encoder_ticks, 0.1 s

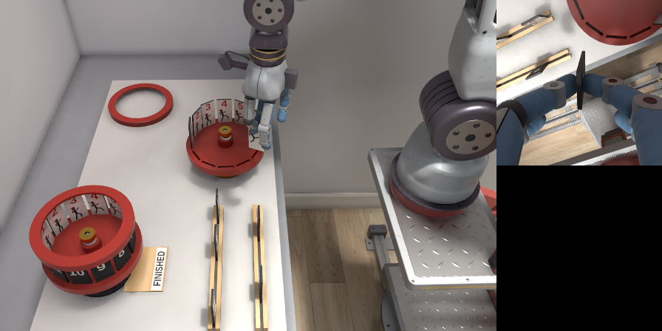R joints 6 0 132 1 48 107, 627 -33 241, 0 1 -100, -40 -92 -1, 0, tips 18 -7 147, 18 9 146, -18 41 147, -18 -41 146. Torso joints 411. Base. Camera 677 619 807, -2 -70 -72, -100 3 0
2114,2051,3548,2056,2594,3268,0,18,-7,147,18,9,146,-18,41,147,-18,-41,146,411,0,0,2048

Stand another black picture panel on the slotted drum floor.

2180,2051,3541,2048,2599,3504,0,18,-3,146,18,3,144,-18,41,147,-18,-41,147,411,0,0,2048
